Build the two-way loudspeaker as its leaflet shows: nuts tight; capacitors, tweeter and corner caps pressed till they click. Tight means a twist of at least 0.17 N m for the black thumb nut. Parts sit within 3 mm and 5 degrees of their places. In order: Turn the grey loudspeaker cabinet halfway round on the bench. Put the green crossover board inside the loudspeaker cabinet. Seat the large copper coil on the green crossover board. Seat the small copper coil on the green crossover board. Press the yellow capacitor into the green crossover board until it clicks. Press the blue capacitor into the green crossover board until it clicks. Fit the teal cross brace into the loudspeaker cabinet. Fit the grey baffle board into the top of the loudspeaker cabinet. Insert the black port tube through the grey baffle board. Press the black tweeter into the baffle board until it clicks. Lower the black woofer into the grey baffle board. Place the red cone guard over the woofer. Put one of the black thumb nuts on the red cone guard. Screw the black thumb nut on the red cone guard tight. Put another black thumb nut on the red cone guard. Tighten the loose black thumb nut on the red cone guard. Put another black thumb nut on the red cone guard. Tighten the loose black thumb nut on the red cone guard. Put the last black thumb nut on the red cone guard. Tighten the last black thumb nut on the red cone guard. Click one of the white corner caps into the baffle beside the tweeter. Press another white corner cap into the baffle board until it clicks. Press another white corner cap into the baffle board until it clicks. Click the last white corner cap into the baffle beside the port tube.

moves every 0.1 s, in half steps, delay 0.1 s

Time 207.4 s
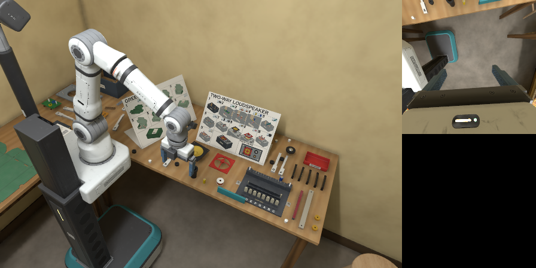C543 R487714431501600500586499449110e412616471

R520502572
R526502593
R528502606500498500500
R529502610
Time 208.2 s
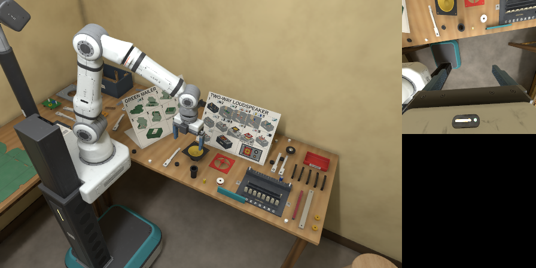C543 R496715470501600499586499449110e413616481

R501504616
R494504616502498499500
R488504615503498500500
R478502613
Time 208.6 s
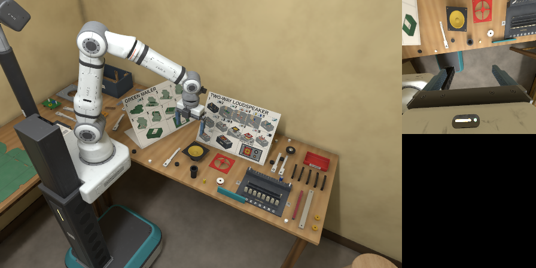C543 R496716494501600499587499450110e413616486

R471504613500498500500
R464504610
R462504607502498499500
R464502596503498500500
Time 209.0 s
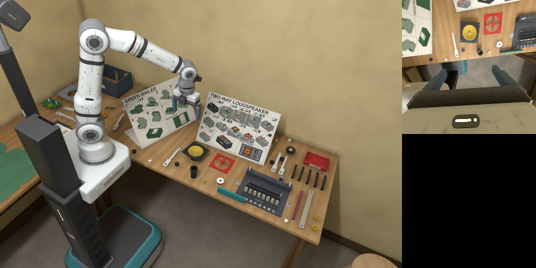C543 R489717517501600498587498451110e411616491

R470502581
R478502558501498502500
R486502535
R493500515
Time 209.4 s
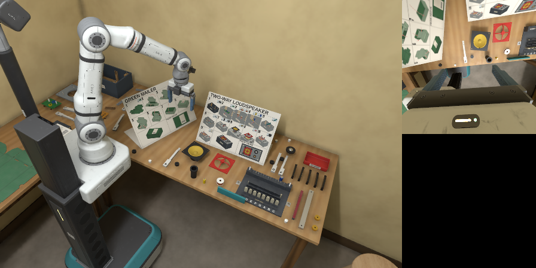C543 R484717532501600499588499453110e411616494

hold
hold
hold
hold
R493500508
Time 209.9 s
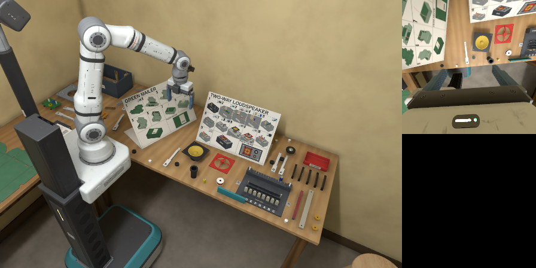C543 R483717533500600499588499453110e411616494

R483502517
R466504535500498500500
R451506548
R436508565500498500500
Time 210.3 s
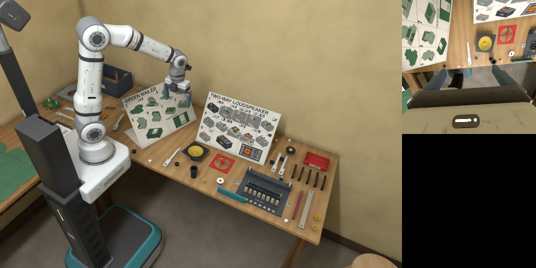C543 R477718539500600499588499453110e408616495

R426510574500498500500
R422510580500496500500
R422510580
R421510578501496502500
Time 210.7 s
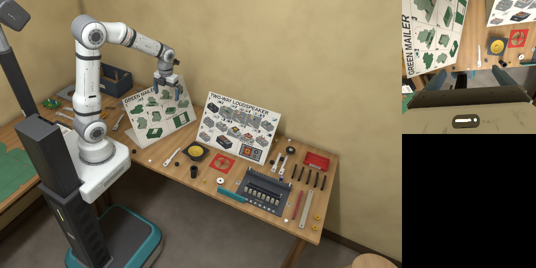C543 R461720555501600499589499455110e405616498

R419510579
R420510581501496502500
R420510581
R420512581
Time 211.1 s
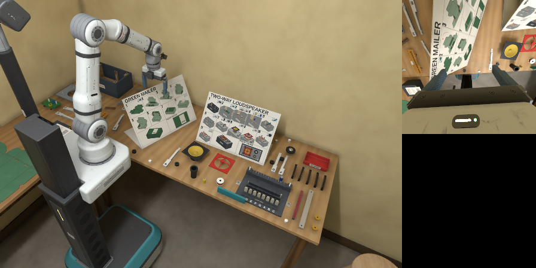C543 R445722571500600499590499457110e403616504

R420510581502498499500
R420510581500496500500
R420510581501496502500
R422512580501496502500
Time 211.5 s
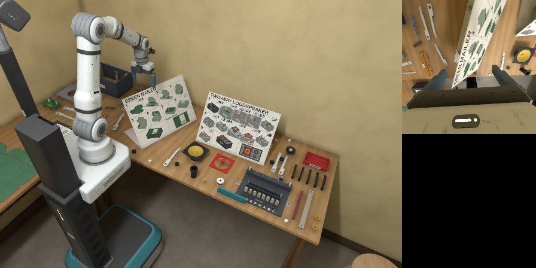C543 R428725588501600499591499459110e401619513

R422512580
R420510581501498502500
R420510581501496502500
R420510581
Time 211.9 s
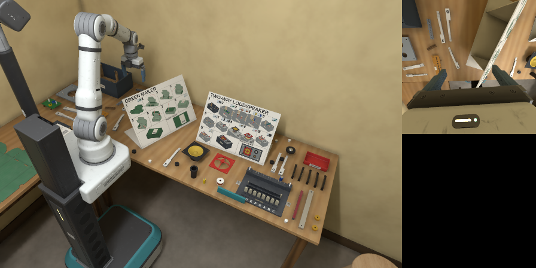C543 R412727604500600499592499461110e397623525

R422512580
R422512580501498502500
R424510578501496502500
R429508569
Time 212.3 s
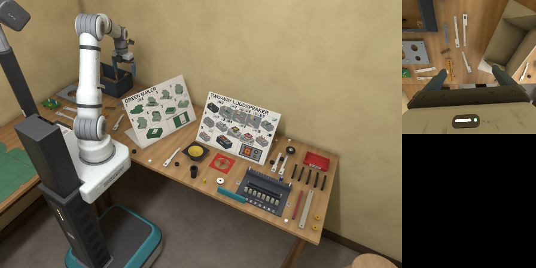C543 R395729620500600499593500463110e392630538

R441508558
R458506541502498499500
R476502525
R488500511
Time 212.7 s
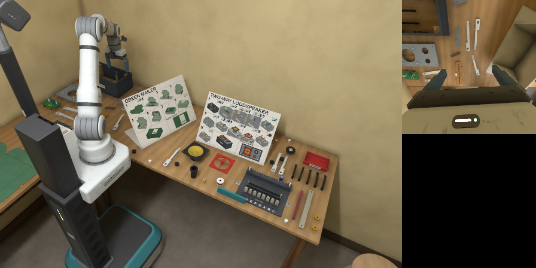C543 R386730630501600500593499464110e388635545

R497500502501500502500
hold
R502500499
hold
